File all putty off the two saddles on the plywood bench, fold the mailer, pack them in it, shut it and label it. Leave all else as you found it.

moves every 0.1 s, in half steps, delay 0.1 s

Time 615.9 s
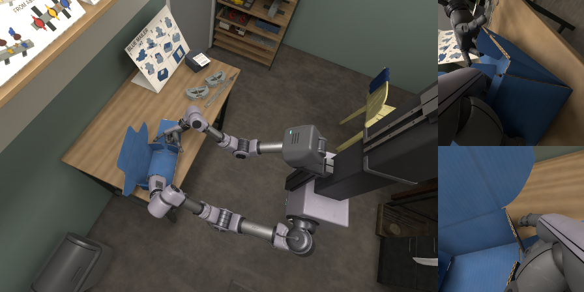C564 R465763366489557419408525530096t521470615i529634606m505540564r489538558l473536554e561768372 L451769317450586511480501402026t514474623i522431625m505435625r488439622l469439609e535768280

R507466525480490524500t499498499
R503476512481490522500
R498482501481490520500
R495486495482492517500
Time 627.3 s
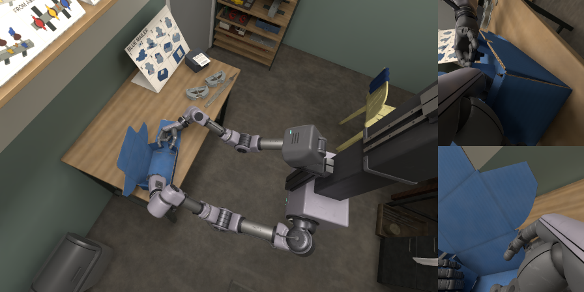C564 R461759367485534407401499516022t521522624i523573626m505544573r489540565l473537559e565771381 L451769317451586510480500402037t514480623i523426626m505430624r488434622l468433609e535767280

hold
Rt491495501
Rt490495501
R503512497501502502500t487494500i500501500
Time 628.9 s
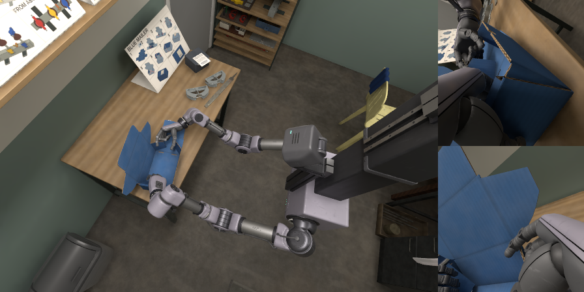C564 R459759368479533408402491518033t513512625i523575626m505544572r489540564l473537558e566773381 L452769317451587510480500402027t515472623i523428625m505431624r487432621l467432609e535767280

R494498502t501492499r500500502 Lt501497500i500506499m500502500r500502500
R494498502501500502500 Lt501499501i500504500m500501501
R496498501 Lt500499500l500501500
R496500501 Lt500499500i500502500m500499500
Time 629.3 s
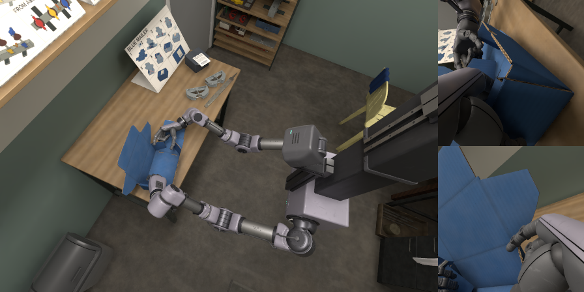C564 R458759368479533408402490518047t515504624i524589626m505544574r489540566l473537560e565771381 L452769317451586510480500402030t515475624i523428625m505432625r488434621l468433609e535767280

Lt500499500
Lt501500500m500499500
Lt500501500
Li500502500
hold
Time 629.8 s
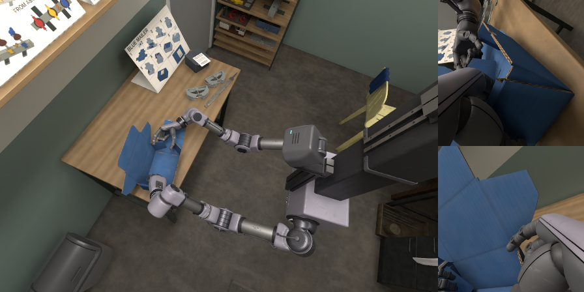C564 R457759368479533408402490518047t515504624i524589626m505544574r489540566l473537560e565771381 L452769317451586510480500402032t515476624i523428626m505431625r488434621l468434609e535767280

Li500501500
R500500500
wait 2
R500490500t500497500i500503500 L500500500502500499500t500501500
R499480498498500501500t500493500i501506500 L502498499506502498500t500502500i500500499m500498500r500497501l499497500
R506478498493500496500t500490500i501509500 L502496501506502498500t500504500i500498499m500495500r499492501l498492500
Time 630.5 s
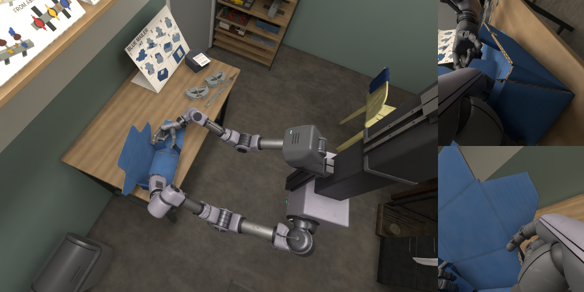C564 R457757368479533408402490518050t515503624i524591626m505544574r489540566l473537560e565770381 L452769317451587512480502402033t515478624i523427626m505431625r488434621l468434609e535767280

R512482499485500490500t500489500i501510500 L502496501506502498500t500505500i500497500m500494500r499490500l498490500
R518490499480502489500t500490499i501509499 L502496501508504498500t500504500i500497500m500495500
R522498496480502487500 L502498501508504500500
R517504495482500488500 L502498501506502500500i500499500
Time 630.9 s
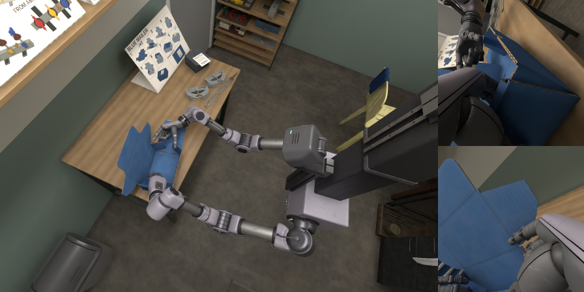C564 R460754368480523405402499520069t515490623i526604625m505544574r489540566l473537560e566772382 L452768318453586517477507403044t515483624i523423625m505424625r487424622l466424609e534768278

R513506496485500490500i500501500 L502498501506502498500
R506506498490500493500 L502496501508502498500t500499500
R502504499493500496500 L502498499508502498500i500501500
L500498500504502499500t500498500
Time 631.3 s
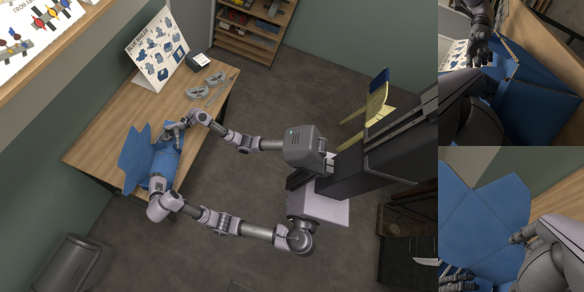C564 R462754367481515403402508520071t515488623i526604625m505544574r489540566l473537560e568775382 L453767318454586523476512404046t515484624i523422625m505424625r487424622l466423609e534769276

Li500502500
Lt500498500
hold
Lt500497500i500502500
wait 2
Li500503500
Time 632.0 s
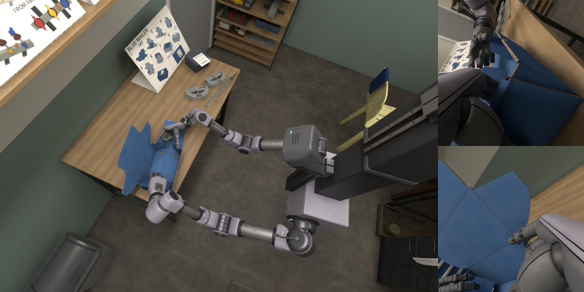C564 R463755367481514403402508520071t515488623i526604625m505544574r489540566l473537560e568776382 L453767318454586524476513404045t515483625i523423626m505424625r487424622l466423609e534769275

hold
hold
hold
Lt500497499i500502499
hold
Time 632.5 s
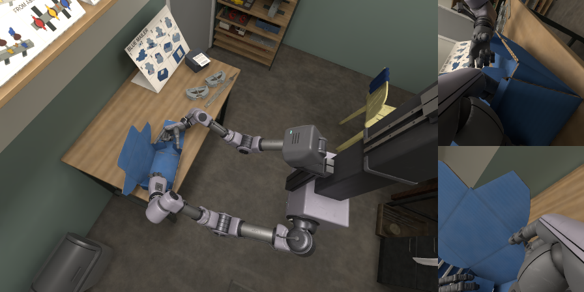C564 R462755367481514403402508520071t515488623i526604625m505544574r489540566l473537560e568776382 L453767318454586524476513404044t515483625i523424626m505424625r487424622l466423609e534769275

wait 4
Li500502500
hold
Lt500498500
hold
hold
hold
Li500502500
hold
hold
Lt501498500
Lt501498501
hold
hold
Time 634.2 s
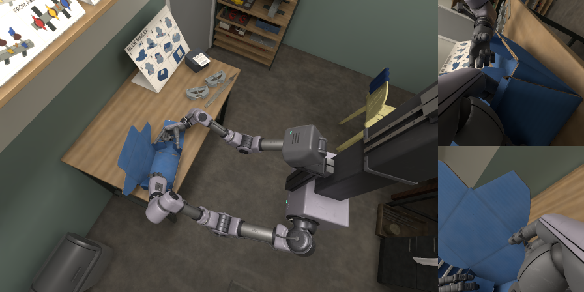C564 R462755367481514403402508520071t515488623i526604625m505544574r489540566l473537560e568776382 L453767318454586524476513404044t516483625i523424625m505424625r487424622l466423609e534769275

hold
Lt500498499
Lt499498499
hold
hold
hold
Li500501500
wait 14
R501506498
R501514496499500498500
R503516495 Li500501500
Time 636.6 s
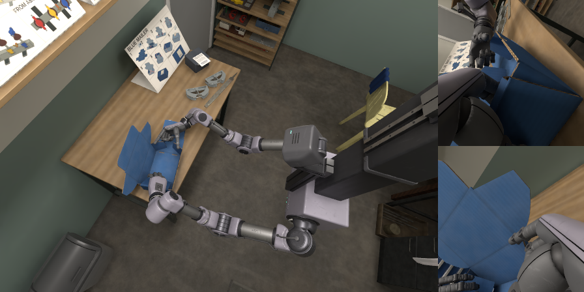C564 R463755367481514403402508520071t515488623i526604625m505544574r489540566l473537560e569776382 L453767318454586524476513404044t515483624i523424625m505424625r487424622l466423609e534769275

R503514495499498498500
R501508498
R500504500
hold
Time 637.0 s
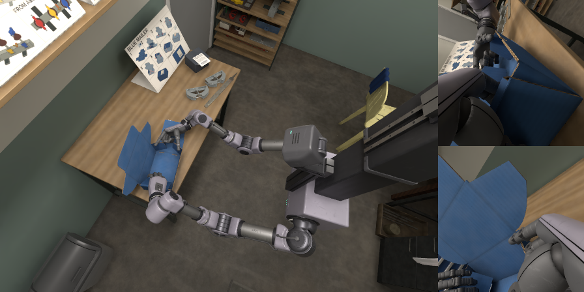C564 R463758366482514403402509519071t515488623i526604625m505544574r489540566l473537560e569777381 L453767318454586524476513404044t515483624i523424625m505424625r487424622l466423609e534769275

Ri500502499
hold
hold
Ri500503499
Ri500504499 Lt500498499
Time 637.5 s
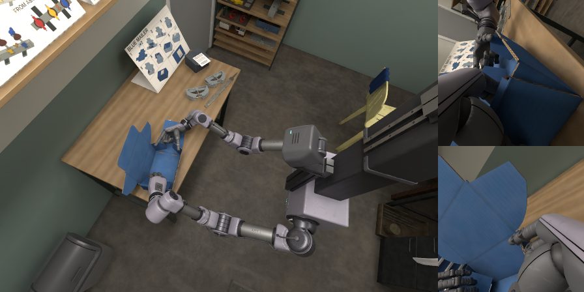C564 R463758366482514403402509519071t515488623i526603625m505544574r489540566l473537560e569777381 L453767318454586524476513404044t515483624i523424625m505424625r487424622l466423609e534769275

hold
Ri500503499
Ri500503499
Lt500498500
hold
R500506500
R500508500
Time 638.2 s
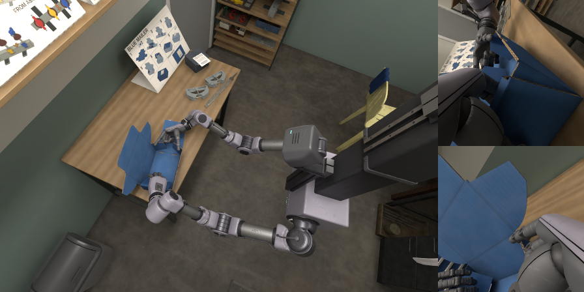C564 R463758366482514403402509519072t515488623i526606624m505544574r489540566l473537560e569777381 L453767318454586524475513404044t515482624i523424625m505424625r487424622l466423609e534769275

R500510500i500501500
R500510500t499501500
R500510500 Lt500499500
Rm500500501 Lt500499500
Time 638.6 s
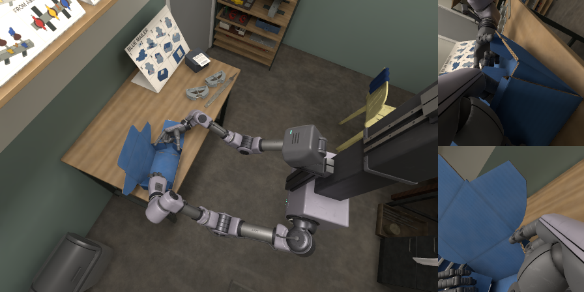C564 R463758366482514403402509519071t516488623i526605625m505544574r489540566l473537560e569777381 L453767318454586524475513404043t515482624i523424625m505424625r487424622l466423609e534769275

Rt498500499 Lt500499501
R502510499
Rt498500499
Rt498501500 Lt500498500
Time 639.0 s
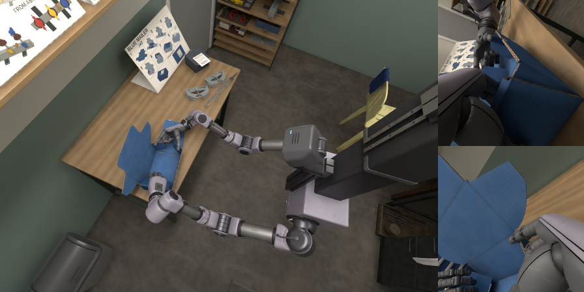C564 R463758366482514403402508519070t516489623i526605625m505543575r489540566l473537560e569777381 L453767318454586524476513404044t515483625i523424625m505424625r487424622l466423609e534769275

Rt498502500 Li500501499
Rt498503501
hold
Li500501500
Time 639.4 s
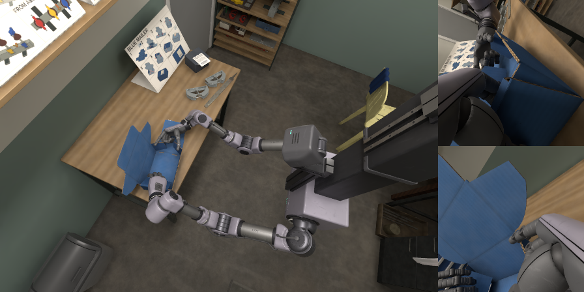C564 R463758366482514403402508519068t516491623i526605625m505543575r489540566l473537560e569777381 L453767318454586524476513404044t515483625i523424625m505424625r487424622l466423609e534769275

Rm500500499
Lt500498499
Rt497501500
hold
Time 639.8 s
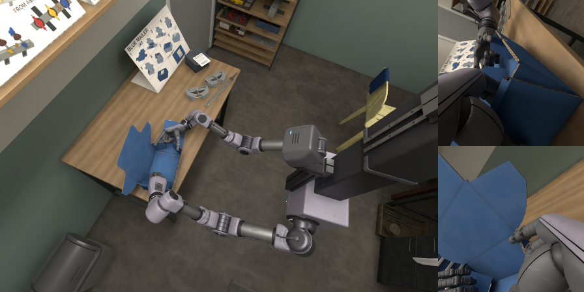C564 R463758366482514403402508519068t516492623i526605625m505544574r489540566l473537560e569777381 L453767318454586524476513404044t515483625i523423625m505424625r487424622l466423609e534769275

hold
Ri500501500 Li500501501
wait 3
Li500501500
hold
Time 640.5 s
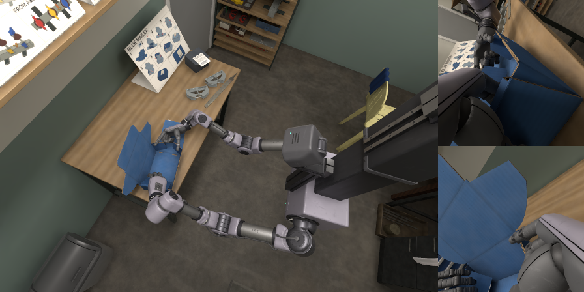C564 R463758366482514403402508519068t516492623i526605625m505543574r489540566l473537560e569777381 L453767318454586524475513404044t515483624i523424626m505424625r487424622l466423609e534769275

Rt497501500
Li500501499
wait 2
Ri500500499
Lt500498500
Rt496501500
hold
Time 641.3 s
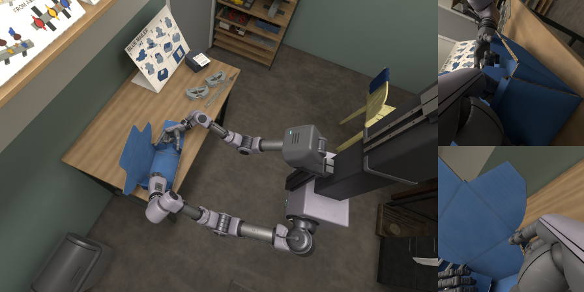C564 R463758366482514403402509519066t516492623i526602625m505543574r489540566l473537560e569777381 L453767318454586524476513404043t515482624i523424625m505424625r487424622l466423609e534769275

hold
Ri501505498
hold
Ri501506498
hold
Rt497501500i501505498 Lt501499501i500501501
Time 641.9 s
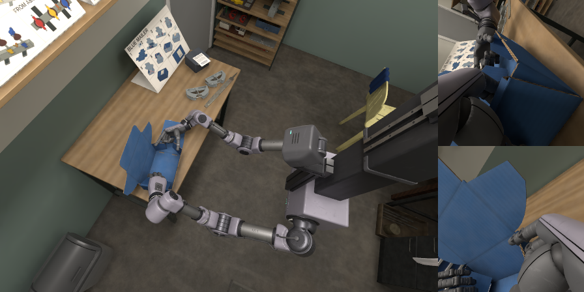C564 R463758366482514403402509519067t515491623i526603625m505543574r489540566l473537560e569777381 L453767318454586524476513404043t515482624i523424625m505424625r487424622l466423609e534769275

hold
hold
hold
R502514499t499505502i500497501
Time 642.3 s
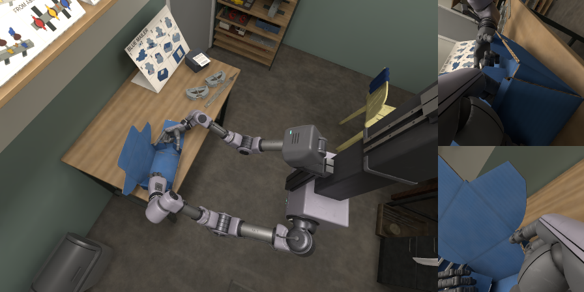C564 R463758366482514403402509519068t515491623i526605624m505543574r489540566l473537560e569777381 L453767318454586524475513404044t516483625i523424626m505424625r487424622l466423609e534769275

Rt499504501i499494501 Lt500498499
R502516499t499504501i499494501 Li500501499
R502518499i500497500
Rt498501500i500501499 Li500500499
